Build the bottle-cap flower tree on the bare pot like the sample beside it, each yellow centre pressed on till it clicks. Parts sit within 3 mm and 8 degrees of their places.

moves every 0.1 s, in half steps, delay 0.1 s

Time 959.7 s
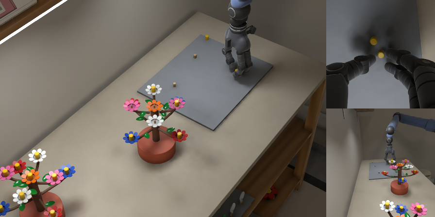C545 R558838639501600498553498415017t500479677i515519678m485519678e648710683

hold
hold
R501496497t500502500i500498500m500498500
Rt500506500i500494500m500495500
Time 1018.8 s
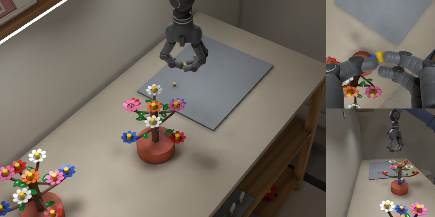C545 R510784580503600499598497483003t500484659i515513661m485506659e598672636

R528508518502538499500
R525510519500538500500
R525512519500536500500
R525512519499536498500
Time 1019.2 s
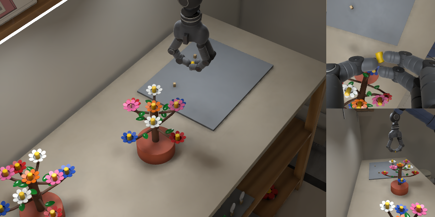C545 R515786584502600498590497456003t500484659i515513661m485506659e603672641

R526512517497538499500
R526512517494536501500e529528544
R526512517491536504500e539532550
R523514516487534506500e546542560
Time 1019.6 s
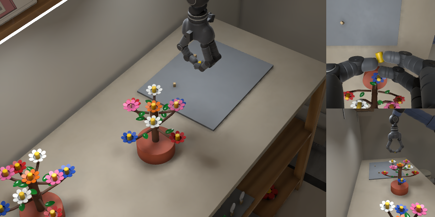C545 R521790589501600494574496432003t500484659i515513661m485506659e609677650

R522514514484532508500e553550566
R522516514485532509500e557564570
R522516514483532510500e562572570
R520516515484532512500
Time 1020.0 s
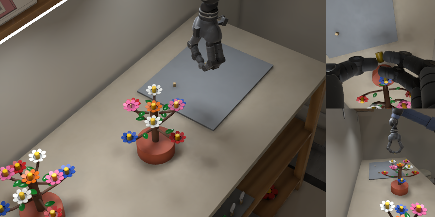C545 R525794592492598484555491417003t500484659i515513661m485506659e620687663

R519516513484532514500
R520520510486532513500
R519520511487532515500
R518520509488532517500
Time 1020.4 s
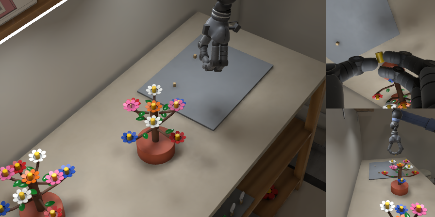C545 R529798595477595477534486407003t500484659i515513661m485506659e634700676

R519522509488532517500
R517522508489532519500
R517522508491530518500e562546528
R516522506491530519500e557542522
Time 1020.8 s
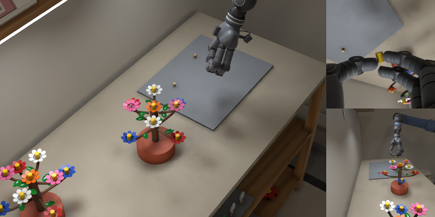C545 R532803598459588477512481403003t500484659i515513661m485506659e648711684

R516524506492532521500e553544519
R516528506494532520500
R515526504494528520500
R510516502498516514500
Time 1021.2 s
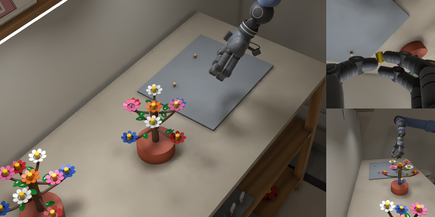C545 R535809600442580485492476403003t500484659i515513661m485506659e658719688

hold
hold
R501498497500500500500
R501500497499502503500
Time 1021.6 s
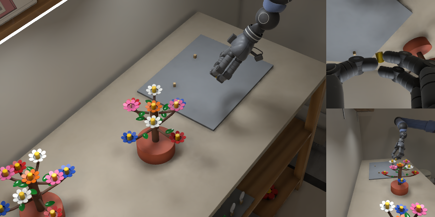C545 R535811600438577487489475404003t500484659i515513661m485506659e661723689

R507516501499510512500
R512532503498518523500
R514538502496516529500e556568516
R512538503497512530500e564570514
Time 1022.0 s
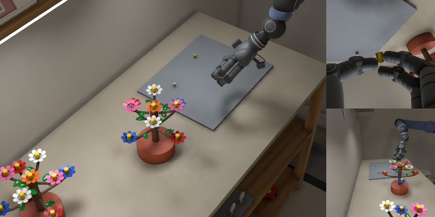C545 R537816601429570492483472406003t500484659i515513661m485506659e665729690

R510538502498508529500e568578512
R509536500498504525500e566578509
R507534501498500523500
R505536502499498522500
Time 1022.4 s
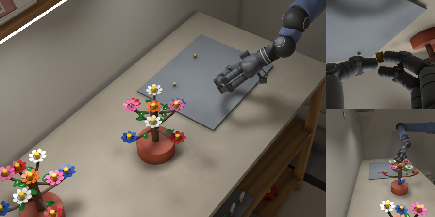C545 R538824602417555495484468407003t500484659i515513661m485506659e675743692

R506546504500500518500
R506558504499500512500
R503552501
R501534497500500504500
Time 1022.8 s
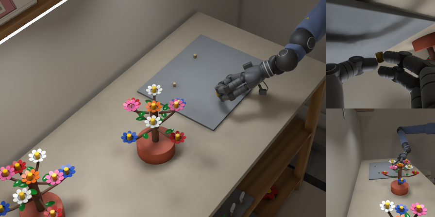C545 R539836603412547495487466407003t500484659i515513661m485506659e681756692

R501518497e493510499
R501508497e500504500
R501504497e504504500
R502504499
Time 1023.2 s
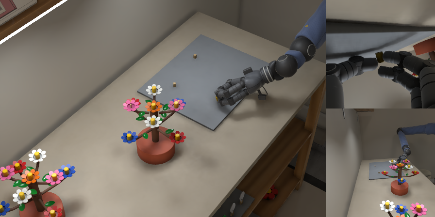C545 R539840603411546495487466407003t500484659i515513661m485506659e680759692

hold
R501500497
hold
hold
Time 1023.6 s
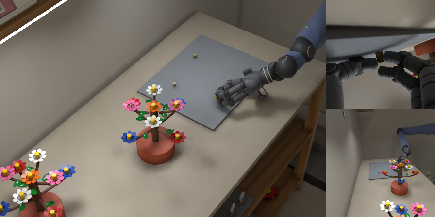C545 R539841603411546495487466407003t500484659i515513661m485506659e679760692

Rt500502500i500497498
Rt500501500i500498499
Rt500499500i500501500
Rt500498499i500502500m500502500
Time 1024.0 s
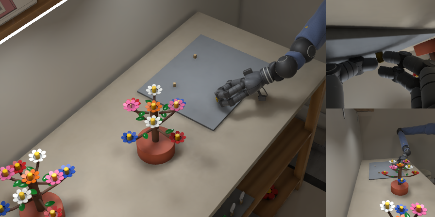C545 R539841603411546495487466407003t500484659i515513661m485506659e679760692

Rt500496499i500504500m500504500
Rt500494500i500506500m500512501
Rt500498500i500505499
Rt500499500i500503499
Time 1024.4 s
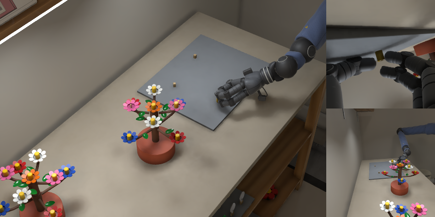C545 R539841603411546495487466407012t500480659i515517661m485512660e679760692

Rm500504500
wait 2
R499496498t500494501i500505500m500505500
R499494498t500493501m500505500
R501490497t500493501
